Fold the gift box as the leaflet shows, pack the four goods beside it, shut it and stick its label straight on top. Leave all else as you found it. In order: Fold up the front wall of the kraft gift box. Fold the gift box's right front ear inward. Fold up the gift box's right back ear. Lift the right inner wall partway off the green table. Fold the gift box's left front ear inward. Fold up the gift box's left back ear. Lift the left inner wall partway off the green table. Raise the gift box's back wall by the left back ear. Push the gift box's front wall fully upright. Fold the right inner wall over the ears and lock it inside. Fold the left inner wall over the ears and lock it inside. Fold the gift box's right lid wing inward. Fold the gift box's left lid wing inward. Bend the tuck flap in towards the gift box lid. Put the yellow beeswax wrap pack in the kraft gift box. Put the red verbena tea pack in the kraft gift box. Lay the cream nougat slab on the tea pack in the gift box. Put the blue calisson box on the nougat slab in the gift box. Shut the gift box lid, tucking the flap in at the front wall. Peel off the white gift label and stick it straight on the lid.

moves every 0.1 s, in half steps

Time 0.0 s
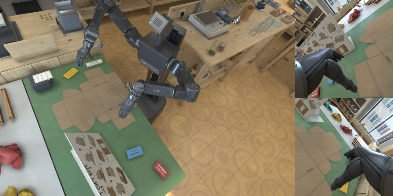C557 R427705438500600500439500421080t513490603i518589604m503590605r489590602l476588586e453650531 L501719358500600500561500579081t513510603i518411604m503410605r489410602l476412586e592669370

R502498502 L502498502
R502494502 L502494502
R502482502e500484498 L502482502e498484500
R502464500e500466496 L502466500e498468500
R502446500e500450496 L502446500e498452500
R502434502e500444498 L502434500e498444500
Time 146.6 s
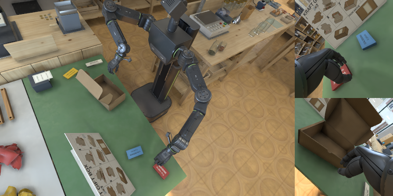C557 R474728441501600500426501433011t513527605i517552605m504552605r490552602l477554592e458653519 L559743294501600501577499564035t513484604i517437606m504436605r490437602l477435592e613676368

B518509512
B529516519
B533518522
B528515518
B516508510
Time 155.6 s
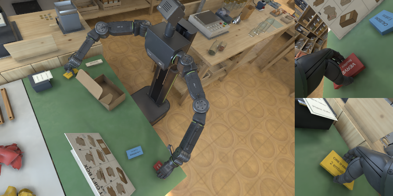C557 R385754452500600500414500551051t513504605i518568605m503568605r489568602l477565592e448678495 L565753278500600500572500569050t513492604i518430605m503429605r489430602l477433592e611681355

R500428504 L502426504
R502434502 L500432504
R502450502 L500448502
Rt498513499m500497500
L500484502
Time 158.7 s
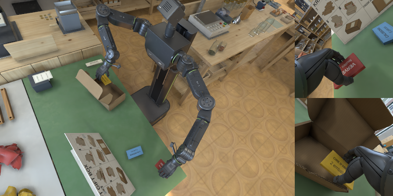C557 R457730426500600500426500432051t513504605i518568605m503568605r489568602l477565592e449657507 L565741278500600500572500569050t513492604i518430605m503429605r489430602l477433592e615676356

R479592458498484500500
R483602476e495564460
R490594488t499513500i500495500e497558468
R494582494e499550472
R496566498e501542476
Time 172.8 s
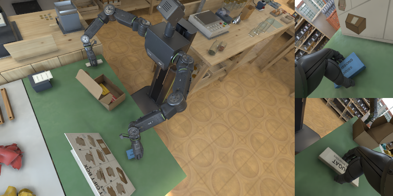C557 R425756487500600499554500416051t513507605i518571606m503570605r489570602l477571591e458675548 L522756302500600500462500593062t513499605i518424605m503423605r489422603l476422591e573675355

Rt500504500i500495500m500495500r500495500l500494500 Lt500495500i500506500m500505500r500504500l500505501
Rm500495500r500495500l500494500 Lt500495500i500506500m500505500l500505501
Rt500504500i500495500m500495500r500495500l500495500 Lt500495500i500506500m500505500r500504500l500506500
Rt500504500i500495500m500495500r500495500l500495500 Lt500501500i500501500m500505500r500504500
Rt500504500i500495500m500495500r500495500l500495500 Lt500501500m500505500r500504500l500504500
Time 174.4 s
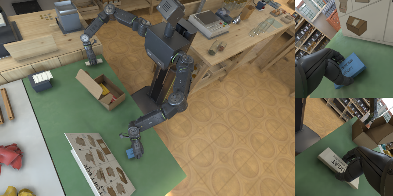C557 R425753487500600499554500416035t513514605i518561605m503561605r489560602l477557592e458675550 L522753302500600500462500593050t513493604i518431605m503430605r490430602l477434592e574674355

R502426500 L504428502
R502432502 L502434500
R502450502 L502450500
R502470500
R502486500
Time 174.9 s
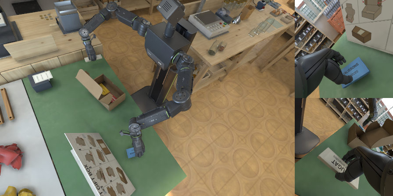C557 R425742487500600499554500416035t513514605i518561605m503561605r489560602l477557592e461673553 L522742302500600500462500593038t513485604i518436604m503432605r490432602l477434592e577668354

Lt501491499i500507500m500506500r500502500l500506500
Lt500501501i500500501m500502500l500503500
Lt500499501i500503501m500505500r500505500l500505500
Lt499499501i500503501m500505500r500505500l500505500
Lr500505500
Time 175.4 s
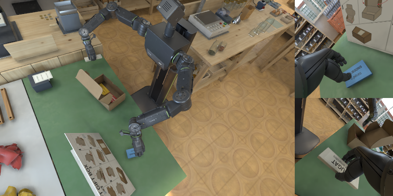C557 R425742487500600499554500416035t513514605i518561605m503561605r489560602l477557592e461673553 L522741302500600500462500593030t513481604i518440605m503437605r490435602l477438592e577668354

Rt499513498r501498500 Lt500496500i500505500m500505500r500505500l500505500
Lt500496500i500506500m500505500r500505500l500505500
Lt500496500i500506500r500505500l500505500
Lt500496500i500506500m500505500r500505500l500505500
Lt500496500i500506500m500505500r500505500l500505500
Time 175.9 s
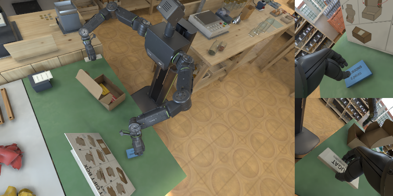C557 R425742487500600499554500416035t513514605i518561605m503561605r490561603l477557592e461673553 L522741302500600500462500593016t513475604i518448606m504444605r490443602l477446592e577668354

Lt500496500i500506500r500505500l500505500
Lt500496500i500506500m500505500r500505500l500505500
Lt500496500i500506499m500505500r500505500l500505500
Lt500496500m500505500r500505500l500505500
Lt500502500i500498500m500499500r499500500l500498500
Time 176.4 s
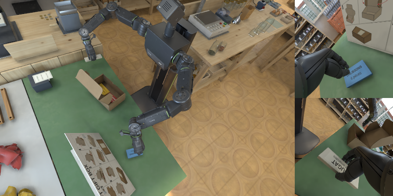C557 R425742487500600499554500416035t513514605i518561605m503561605r490561603l477557592e461673553 L522741302500600500462500593001t513469605i518457605m504452605r490451602l477454592e577668354

Lt500508500i500486501m500492500r500493500l500490500
Lt500514500i500483501m500488500r500490500l500484500
Lt500517500i500481500m500485500r500486500l500484501
Lt500519500i500481499m500483500r500484500l500480500
Lt500519500i500480499m500482500r500480500l499481498
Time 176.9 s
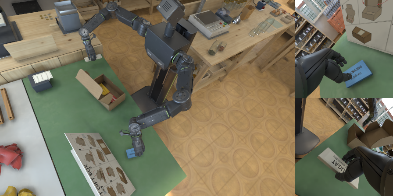C557 R425742487500600499554500416035t513514605i518561605m503561605r490561603l477557592e461673553 L522741302500600500462500593037t513486605i518436606m503437605r490437603l477435593e577668354

Lt500518499i500482499m500482500r500484500l500483496
Lt500512500m500487500r500486499
hold
Lt500502500l500498499
L502502502r500499500
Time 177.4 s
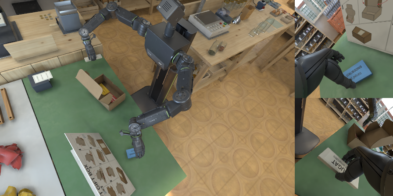C557 R425742487500600499554500416035t513514605i518561605m503561605r490561603l477557592e461673553 L522741302500600500462500593072t513504605i518418605m503418605r490418602l477418589e577668354

L502520502500506500500
L502542504500514500500
L502558504500516500500
L502564504500514500500
L502560502
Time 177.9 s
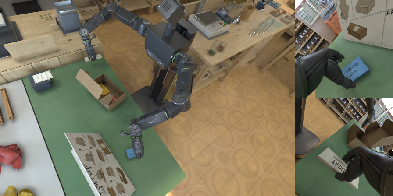C557 R425742487500600499554500416035t513514605i518561605m503561605r490561603l477557592e461673553 L522749303500600500469500595072t513503604i518418605m503418605r490418602l477418589e577672354

L502552502
L502538502
hold
hold
hold
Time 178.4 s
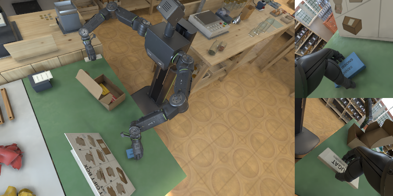C557 R425742487500600499554500416035t513514605i518561605m503561605r490561603l477557592e461673553 L522756303500600500471500596072t513503604i518418605m503418605r490418602l477418589e576676355

hold
Lt500498500i500504500m500502500r500503500l500499500
Lt500495500i500507500m500505500r500505500l500501501
Lr500505500
Lt500495500i500507500m500505500r500505500l500504502
Lt500495500i500507500m500505500r500505500
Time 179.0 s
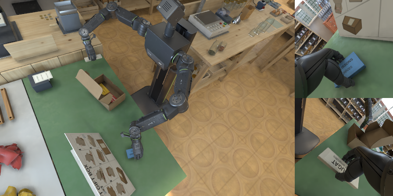C557 R425742487500600499554500416035t513514605i518561605m503561605r490561603l477557592e461673553 L522756303500600500471500596061t513498605i518426605m503423605r490423602l477419589e576676355

Lt500495500i500507500m500505500r500505500l500503501
Lt500495500i500506500m500505500r500505500l500504502
Lt499500500i500501500m500505500r500505500
Lm500505500r500505500l500507501
Lm500505500r500505500l500507501
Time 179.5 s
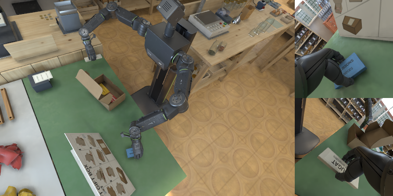C557 R425742487500600499554500416035t513514605i518561605m503561605r490561603l477557592e461673553 L522756303500600500471500596053t512496604i518430605m503430605r490430602l477425592e576676355

Lm500505500r500502500
Lt500495500i500502500m500500499r499500500l500506500
Lt501489500i499505500m500500499r500501500
Lt501484500i499507500m500501500
Lt500487500m500503500
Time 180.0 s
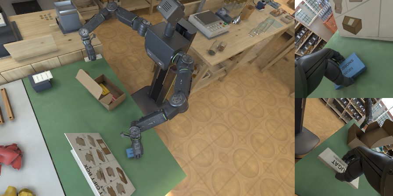C557 R425742487500600499554500416035t513514605i518561605m503561605r490561603l477557592e461673553 L522756303500600500471500596051t513495605i517431605m503431605r489431602l477434592e576676355

Lt500487500i500507500m500505500l500501500
L502496500i500508499m500505499
L502482500t499488499l500501500
L502462500
L502442502
L502428502
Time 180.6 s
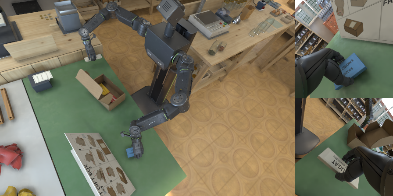C557 R425742487500600499554500416035t513514605i518561605m503561605r490561603l477557592e461673553 L522753303500600500471500596050t512495605i518432605m503432605r489431602l477435592e577674354

L502430502
L502438500
L502458500
hold
hold
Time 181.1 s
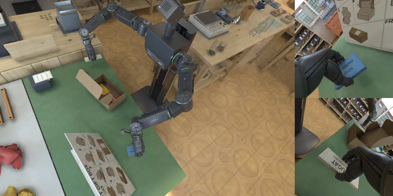C557 R425742487500600499554500416035t513514605i518561605m503561605r490561603l477557592e461673553 L522741303500600500471500596050t512495604i518432605m503432605r489431602l477435592e580669354

hold
hold
R510480488500510500500 L502498502
R517464474500520500500
R529446453500532500500
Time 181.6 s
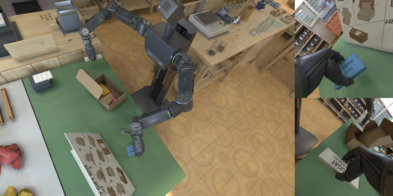C557 R426740486500600500551500414035t513514605i518561605m503561605r490561603l477557592e461673554 L522741303500600500471500596050t512495604i518432605m503432605r489431602l477435592e580669354

R539438437500542500500t500513498m501497500r499497499
R548442419500548500500
R556452405498552500500
R564468391498552500500
R571480380498552500500
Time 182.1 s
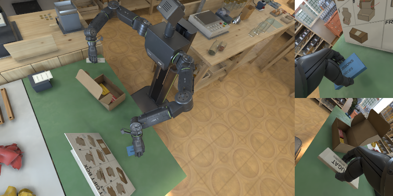C557 R436730468499600501519501402035t513514605i518561605m504561606r489560602l477557592e463672556 L522741303500600500471500596050t512495604i518432605m503432605r489431602l477435592e580669354

R575488372498552500500e461476439
R577492368496552500500e452468419
R579494368496550500500
R579496368496550500500
R579498368496550500500
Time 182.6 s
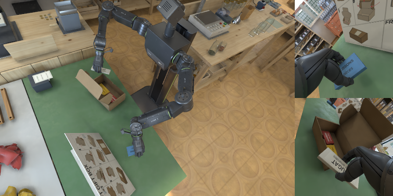C557 R450729443500600501484501401035t513514605i518561605m504561606r489560602l477557592e454666541 L522741303500600500471500596050t512495604i518432605m503432605r489431602l477435592e580669354

R579498368496552500500
R577498368496552500500e466490331
R575498370496552500500
R571498376498552500500
R568502385498552500500
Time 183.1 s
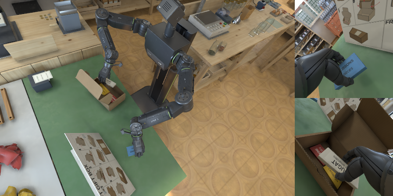C557 R464729418500600501452501412035t513514605i518561605m504561606r489560602l477557592e447664510 L522741303500600500471500596050t512495604i518432605m503432605r489431602l477435592e580669354

R556524401498548500500
R542548417498540502500e523534367
R521576444498528502500e520546406 Le494496502
R505590464e517554438 Le494496502
R498590482e511556464
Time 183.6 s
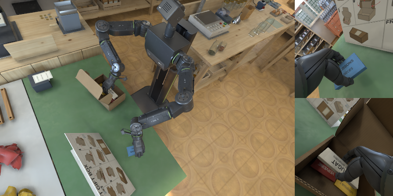C557 R470740404500600500434500425035t513514605i518561605m504561606r489560602l477557592e450670486 L522741302500600500471500596050t512495604i518432605m503432605r489431602l477435592e580668354

R496580494e508550480
R496566500e506540488
R498552502
R500534502
hold
